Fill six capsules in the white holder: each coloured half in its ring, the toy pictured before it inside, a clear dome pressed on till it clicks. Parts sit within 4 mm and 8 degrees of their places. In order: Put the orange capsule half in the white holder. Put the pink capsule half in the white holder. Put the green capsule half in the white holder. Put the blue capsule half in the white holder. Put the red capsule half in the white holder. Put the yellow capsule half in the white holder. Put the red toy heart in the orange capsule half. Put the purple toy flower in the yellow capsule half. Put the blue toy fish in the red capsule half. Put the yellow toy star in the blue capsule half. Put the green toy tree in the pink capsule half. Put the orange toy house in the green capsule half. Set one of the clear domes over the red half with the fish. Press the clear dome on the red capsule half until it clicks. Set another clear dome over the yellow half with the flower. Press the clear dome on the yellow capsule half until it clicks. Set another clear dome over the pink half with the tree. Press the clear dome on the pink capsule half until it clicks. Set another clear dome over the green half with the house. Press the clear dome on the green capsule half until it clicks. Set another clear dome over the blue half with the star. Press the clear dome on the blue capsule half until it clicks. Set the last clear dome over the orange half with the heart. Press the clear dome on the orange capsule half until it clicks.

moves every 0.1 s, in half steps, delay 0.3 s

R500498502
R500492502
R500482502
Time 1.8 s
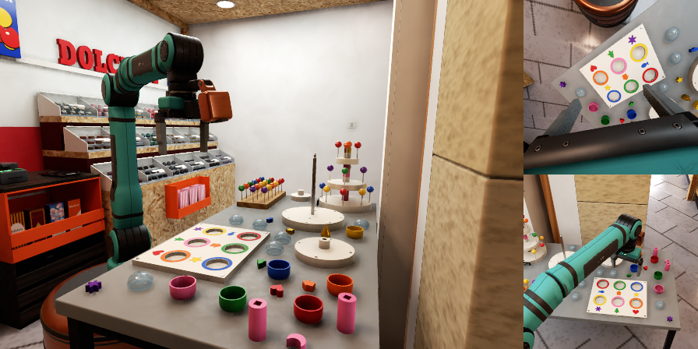C509 R452515439500600500565500576110

R500460502
R500434502
R504406503500496500500
R510384502500490500500
R520384503500482500500
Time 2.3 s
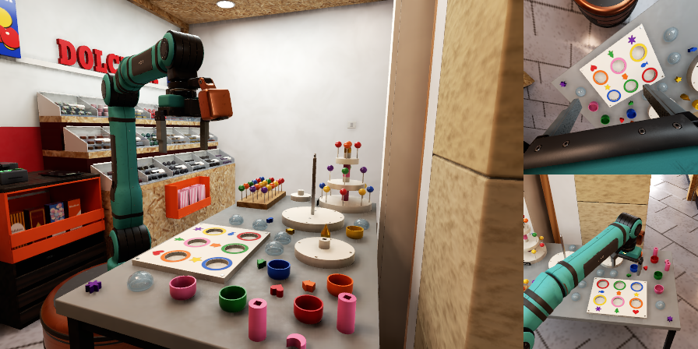C509 R452513439500600500565500576110

R532396505500472500500
R548426506500460500500
R564456506500448500500
R574478508500440500500
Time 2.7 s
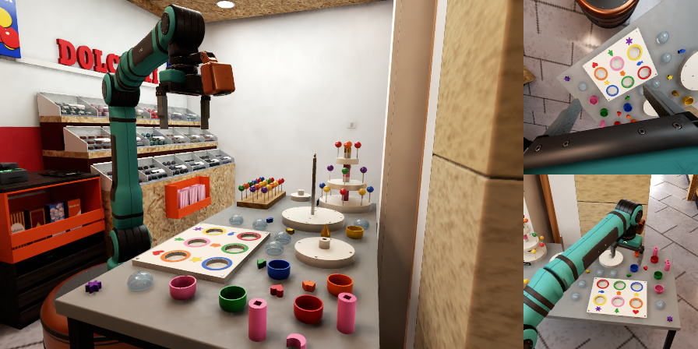C509 R454496439500600500561500579110

R580492509500434500500
R578496509502436500500
R572500508502440500500
R560502506502452500500
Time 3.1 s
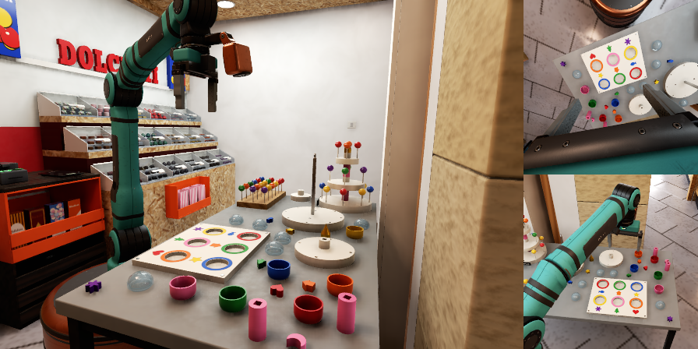C509 R464489440500600500538500593110

R542506505500466498500
R526504504500480498500
hold
R504500503500496500500
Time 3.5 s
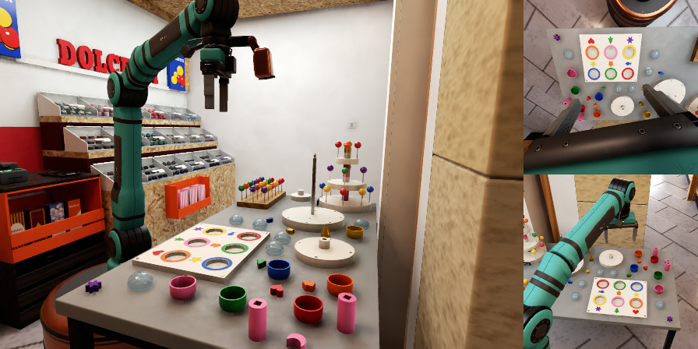C509 R474489440499600500511500599110

hold
hold
R498498502
hold
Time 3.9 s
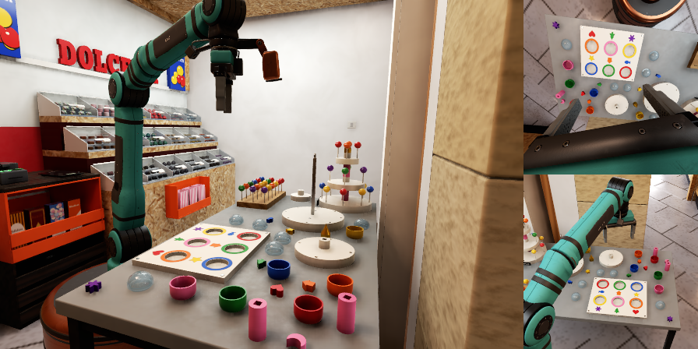C509 R477490441500600500502500600110

hold
R495496503
hold
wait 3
R505504497500500500460
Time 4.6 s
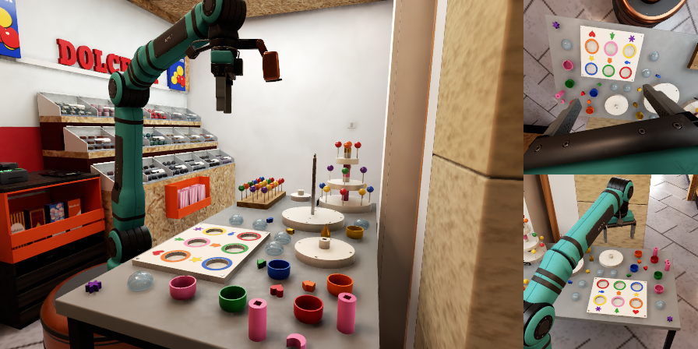C509 R477490441500600500501500600110

R512514490500502500460
R528534476500502500460
R545554463500504500479
R561574451500504500500
R574588441500506500500
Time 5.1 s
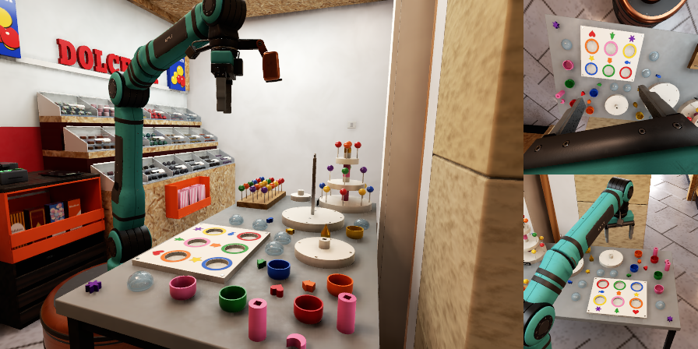C509 R478491440500600500502500600074

R579596436498506498500
R582600434498506498500
R582600434498506498500
R582600434500506500500
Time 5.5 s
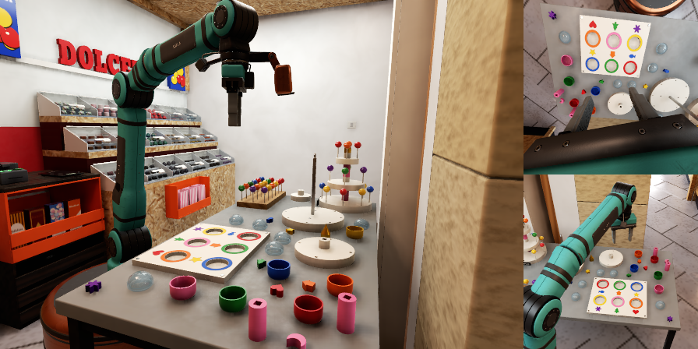C509 R487502433499600501504500600063

R584600433500506500500
R584602433500508500500
R584602433
R582600432498506500500
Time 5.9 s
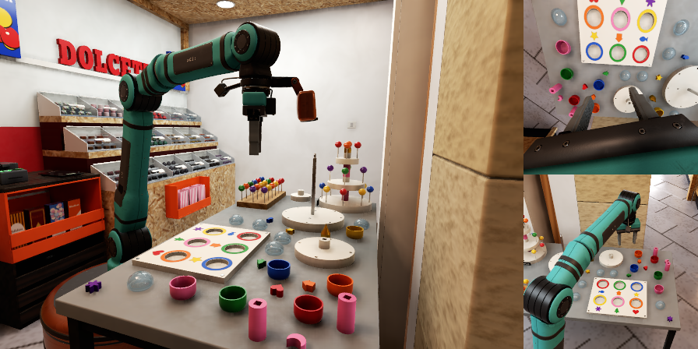C509 R500518422500600500508500600063

R582600432498506500500
R582600432498508500500
R582600432
R582600434500506498500
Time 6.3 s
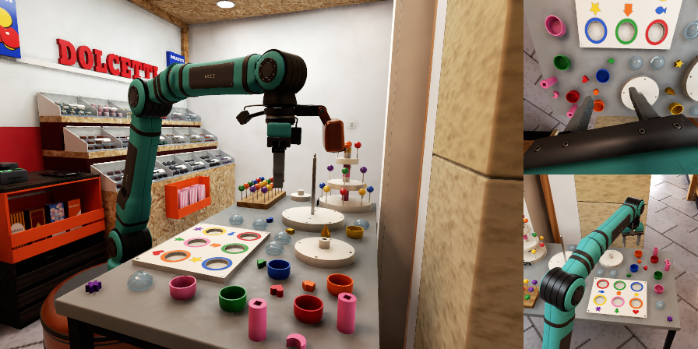C509 R513533412500600500511500599063

R582600434500506498500
R582600434500506498500
R575594439500506500500
R565588448500506500500
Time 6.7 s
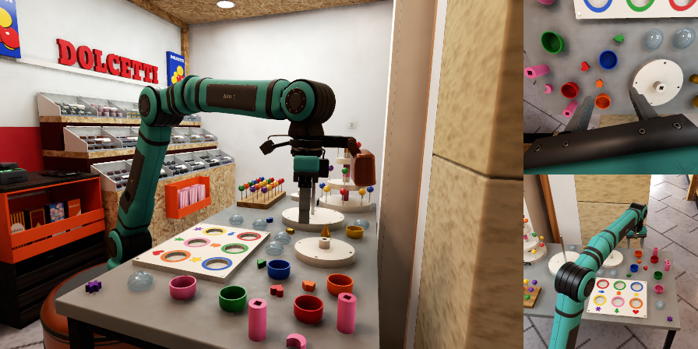C509 R524547402499600500514500599063

R547570463
R530550477
R514528488
hold
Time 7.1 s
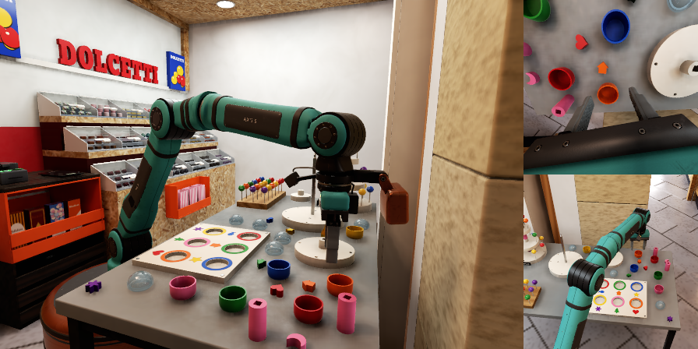C509 R537564392499600501518499598063

hold
hold
hold
R497508504
